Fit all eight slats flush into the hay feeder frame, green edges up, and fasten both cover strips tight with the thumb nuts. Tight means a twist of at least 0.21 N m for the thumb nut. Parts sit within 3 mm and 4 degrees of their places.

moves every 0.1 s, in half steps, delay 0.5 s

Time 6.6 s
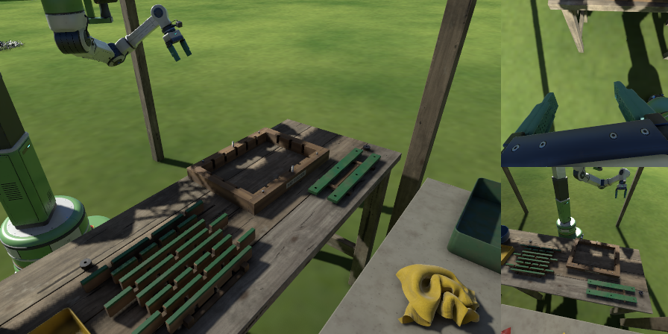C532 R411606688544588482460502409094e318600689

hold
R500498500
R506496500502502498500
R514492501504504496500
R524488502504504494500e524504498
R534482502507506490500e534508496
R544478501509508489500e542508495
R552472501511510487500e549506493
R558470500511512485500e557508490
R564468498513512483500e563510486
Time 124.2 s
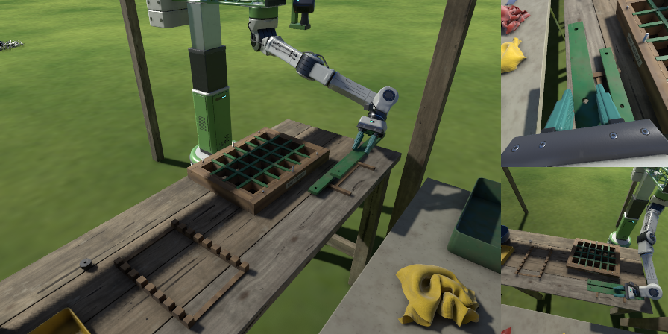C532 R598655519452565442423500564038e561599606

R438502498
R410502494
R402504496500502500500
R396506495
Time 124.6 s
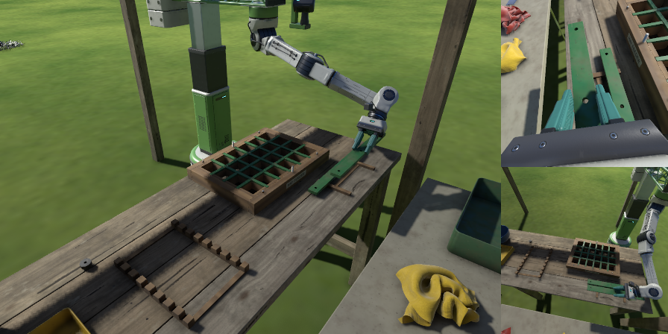C532 R598655519452565442423500564038e561598606

R396504495
R396504495500502500500
R396506495500504500500e406490490
R396508497e408488496
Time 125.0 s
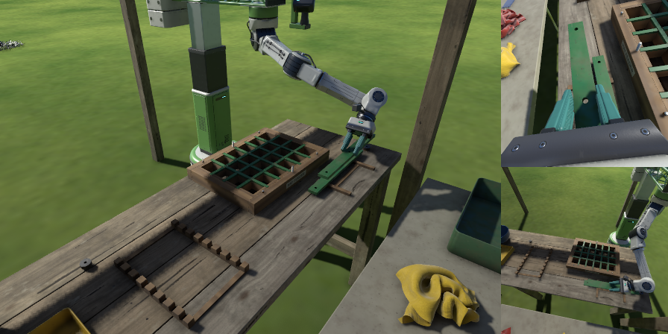C532 R583656518452565442423500564038e540595596

R398508495500502500500e412486500
R400512495500502500500
R406516496
R432524497500502500500
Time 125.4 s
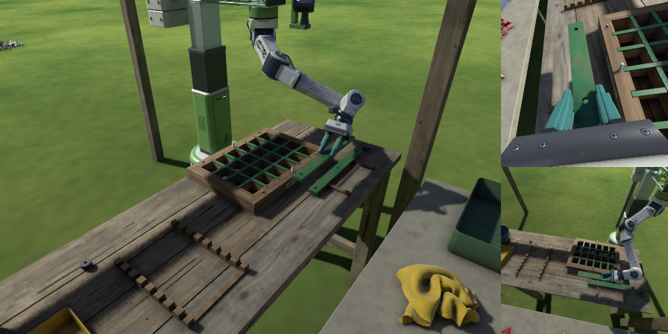C532 R564657518451565442424500564038e523593593

R460528499
R484520499
hold
R500498500
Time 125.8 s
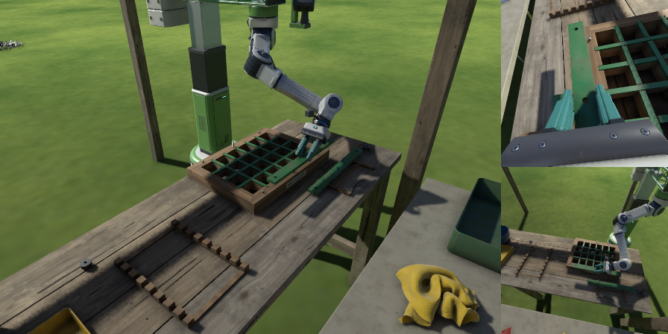C532 R540660517450565443425500566038e501592593

hold
hold
R500502502
R500504502
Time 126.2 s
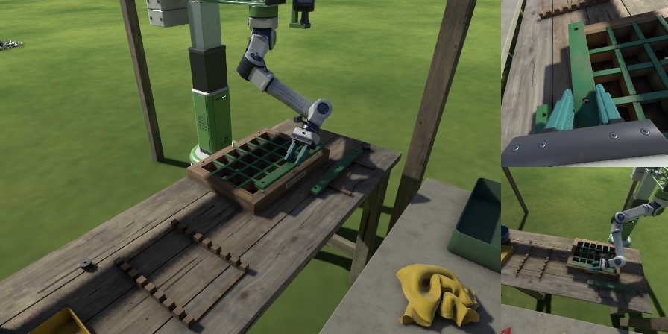C532 R535664516450565443425500566038e498594594

R500506502
R500504500
R500506500
R500506500
R500508500
R500508500
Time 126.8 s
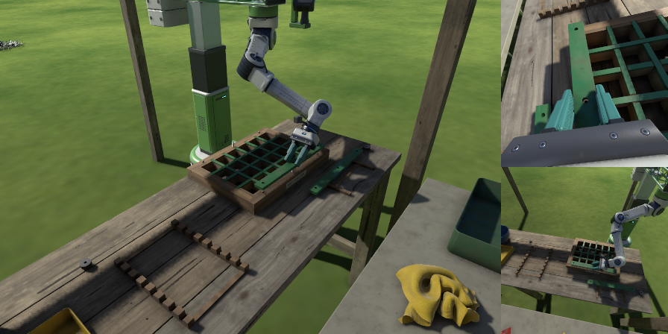C532 R535665517450565443425500566038e498594594

R500508502
R500510502
R500514500
R500516500
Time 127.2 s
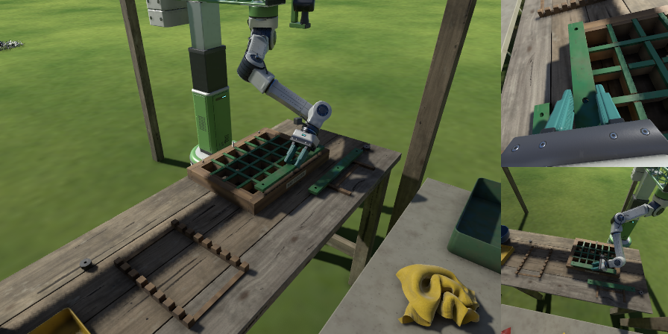C532 R535666516450565443425500566038e498595594

R500514500
R500510500
R500506500
hold
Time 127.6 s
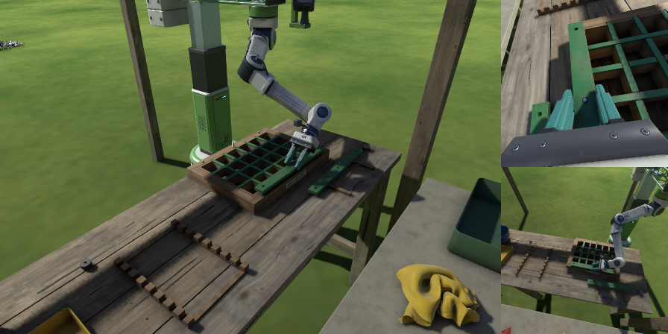C532 R535668517450565443425500566038e498597594

hold
R500500502500500500518
hold
hold
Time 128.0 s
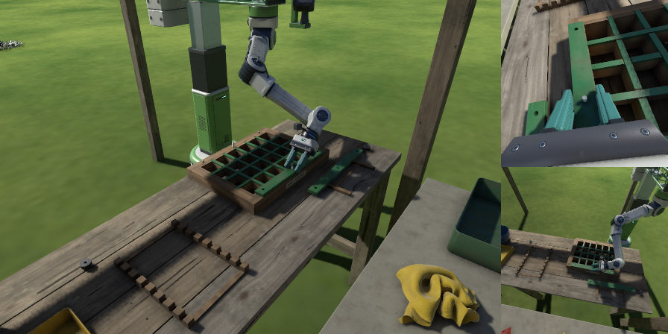C532 R535671516450565443425500566038e499599594

hold
hold
hold
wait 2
R500468500
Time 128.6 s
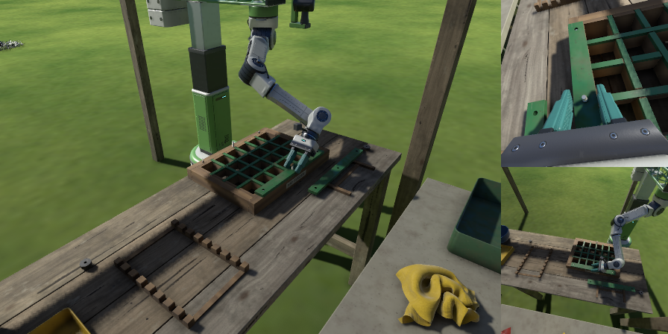C532 R535672517450565443425500566046e499599594

R506440502e494458494
R533434510
R569452523502500498500
R592472532504498496500
R600486535504498498500
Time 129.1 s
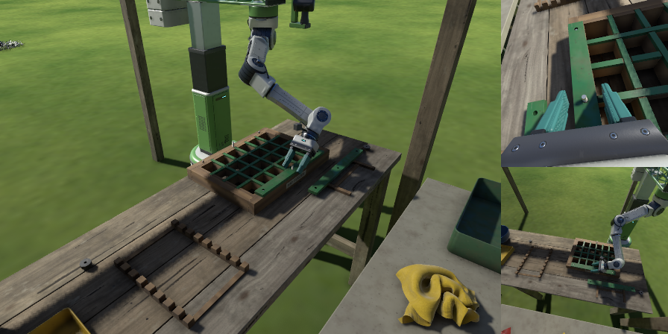C532 R535670517450565443425500566056e499598594

R602496535504498498500
R604500535502498498500e576506501
R600508535502498496500e580508503
R600516535504498496500e584514508
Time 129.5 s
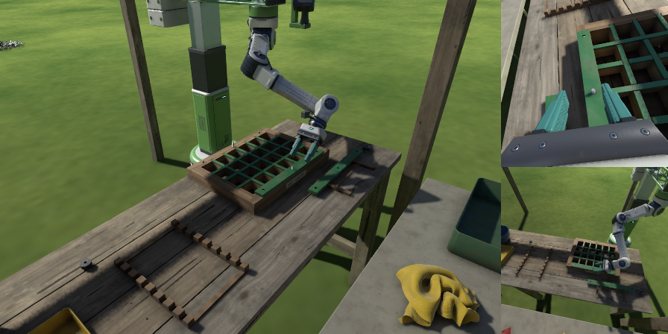C532 R544660520451566443425501566056e501592593

R586538530
R567558522502498498500
R535566512
R512556505
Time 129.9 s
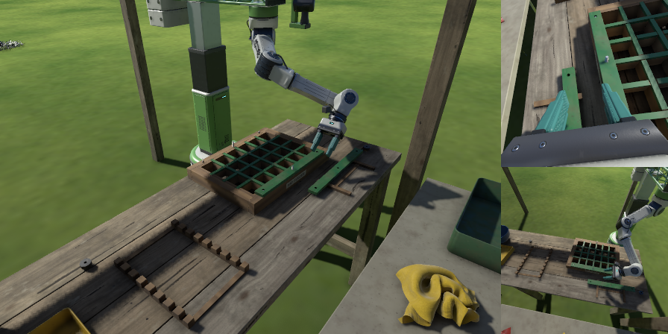C532 R565659527453568444424500565056e516593592

R500534500
R500512500
hold
hold
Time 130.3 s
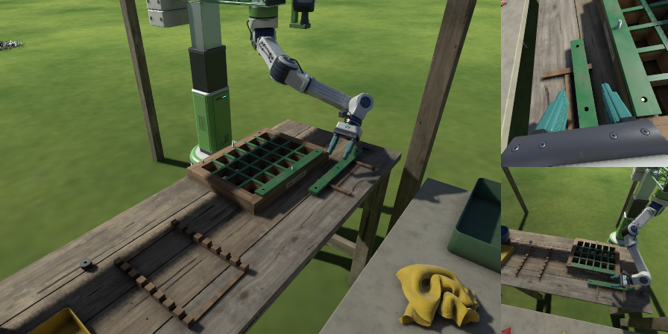C532 R582668532455570445423500564056e532599595

hold
R500512498
R502528498
R502532500
R502526500
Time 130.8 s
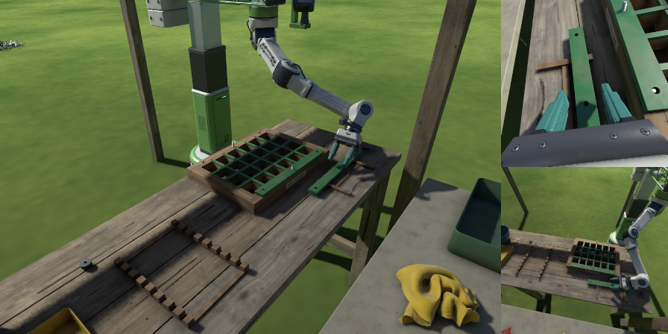C532 R582674532455570445423500564056e535604596

R500514500
hold
hold
R500498500500498500460
R500498500500500500460
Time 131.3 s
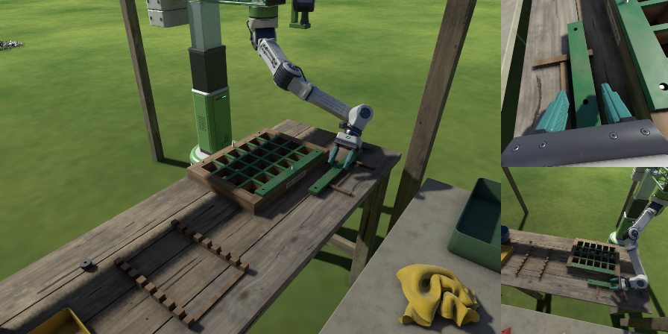C532 R583679532455570445423500564056e537607598

R498498500500500500460
hold
R500500500500500500460
R500500500500500500460
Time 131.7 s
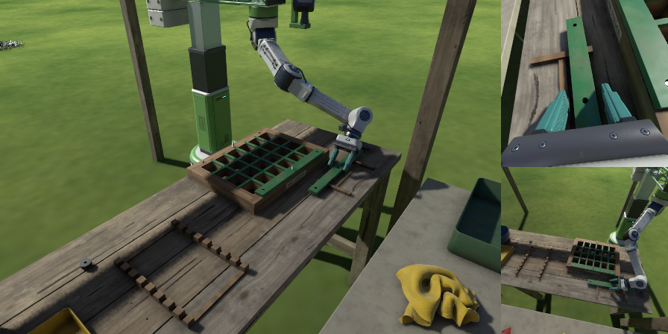C532 R583681532455570445423500564056e537608598

hold
hold
hold
hold
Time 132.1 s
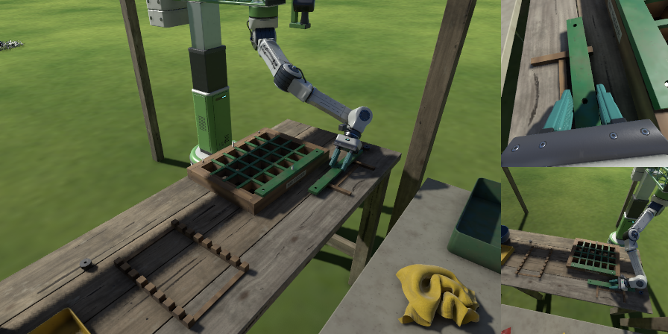C532 R583681532455570445423500563038e536608598

R500468500e493474491
R498434500
R490404501
R477404509
R445424518e427448479
R412456530500502500500e399462483
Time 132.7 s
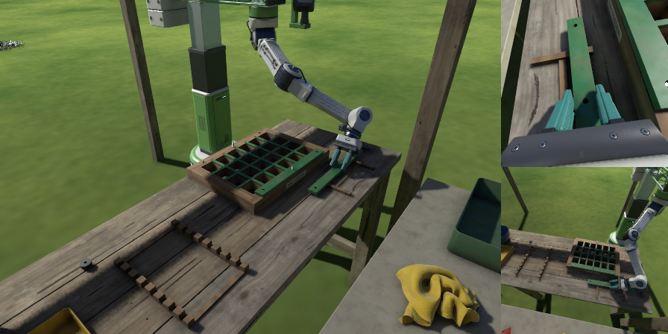C532 R583681532455571445423500563038e537608598

R391480535e384476490
R389492537e388488499
R389498539e389486507
R387500539500502502500
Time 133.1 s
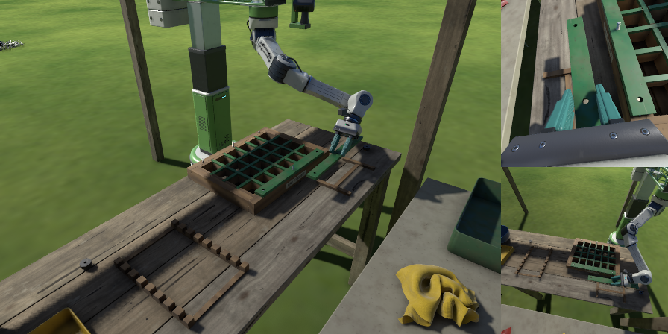C532 R579663533456571445422500563038e530598594

R387500539
R389500539502504500500
R389500537
R389500537
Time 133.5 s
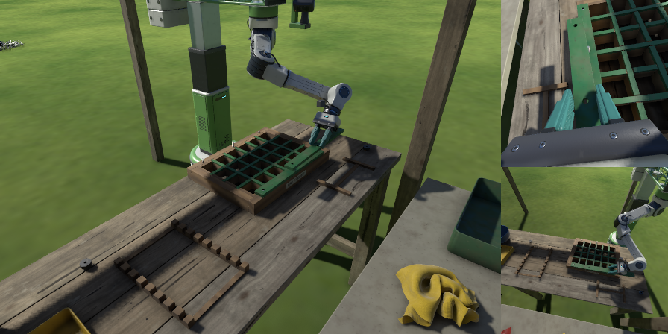C532 R558658541455571445423501564038e508592592

R389500539e407478542
R391498537
R391498537500502500500
R391500537
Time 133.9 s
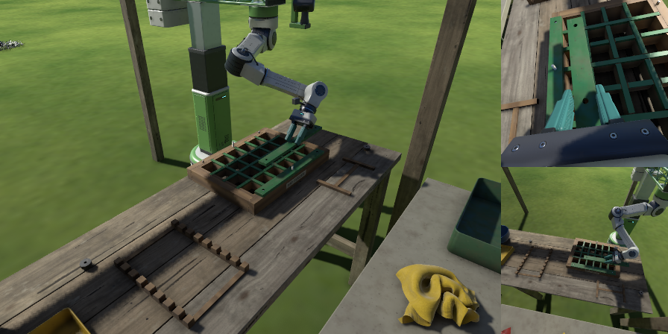C532 R532659550454571446424500565038e480589598

R391500539
R391500537500502502500
R391504537
R395510535500502500500
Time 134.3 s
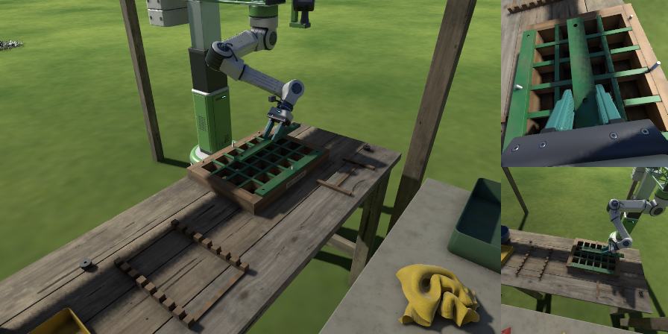C532 R512659556454571446424500565038e465585606

R420520529500502500500
R451526517
R480520507
hold
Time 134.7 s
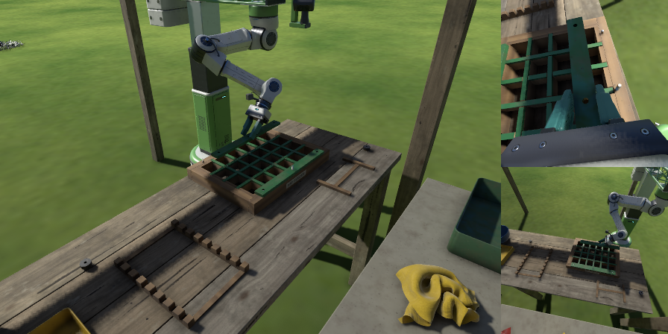C532 R490659564453571447425500566038e447581620

R500500502
hold
hold
R502502500
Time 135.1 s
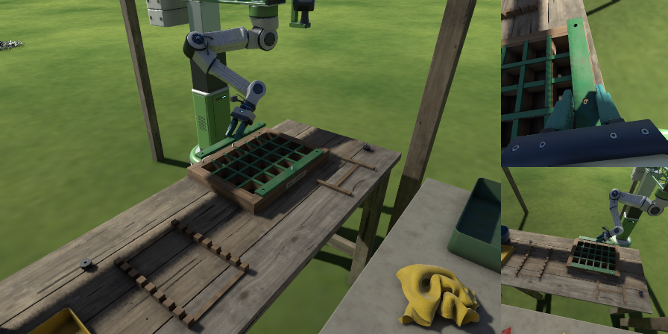C532 R475663569453571447425500566038e436580633

R502504502
R502506502
R500504500
R500506500
R500506500e496518504
R500508500e493530510
